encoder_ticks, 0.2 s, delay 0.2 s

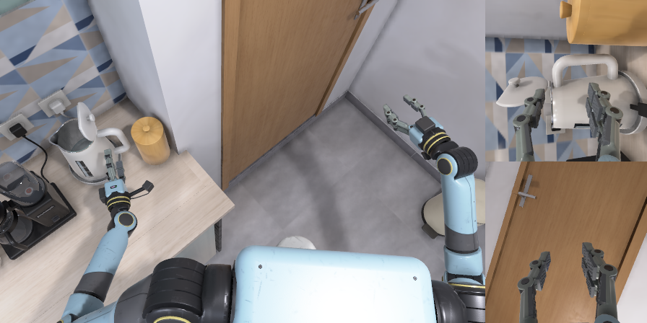R joints 9 32 120 46 -52 -29, 563 -266 398, 86 39 -33, -49 79 -37, 48. L joints -29 43 99 107 30 31, 419 544 189, 92 36 -15, -14 -6 -99, 62. Torso joints 704. Camera -2 172 1240, 39 -3 -92, 7 -100 6
2149,2416,3409,2571,1451,1717,48,1715,2536,3172,3261,2389,2403,62,704

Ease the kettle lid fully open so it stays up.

done
